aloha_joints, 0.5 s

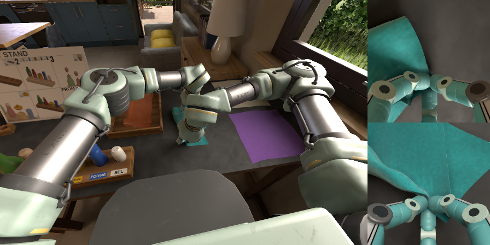R joints 93 30 -96 134 -143 101 74, 411 -78 29, 31 10 -95, -95 0 -31, 2, tips 0 -10 147, 8 3 146, -8 4 146. L joints 94 -11 -105 62 -127 88 55, 603 -123 16, 37 3 -93, 92 7 37, 1, tips 0 9 145, 8 -1 146, -8 -4 146. Torso joints 244. Base. Head -10 48. Camera 103 -15 478, 65 -12 -75, -17 -98 0
[1.643, -0.191, -1.825, 1.075, -2.221, 1.538, 0.953, 0.01, 0.000, 0.009, 0.145, 0.008, -0.001, 0.146, -0.008, -0.004, 0.146, 1.615, 0.530, -1.683, 2.344, -2.492, 1.768, 1.286, 0.02, 0.000, -0.010, 0.147, 0.008, 0.003, 0.146, -0.008, 0.004, 0.146, 0.244, 0.000, 0.000, 0.000, -0.175, 0.839]

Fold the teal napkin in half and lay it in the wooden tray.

[1.650, -0.192, -1.821, 1.065, -2.212, 1.540, 0.939, 0.31, 0.000, 0.025, 0.146, 0.029, -0.019, 0.146, -0.026, -0.015, 0.147, 1.615, 0.529, -1.683, 2.344, -2.491, 1.768, 1.286, 0.00, 0.000, -0.009, 0.146, 0.004, 0.002, 0.144, -0.004, 0.002, 0.144, 0.244, 0.000, 0.000, 0.000, -0.176, 0.839]
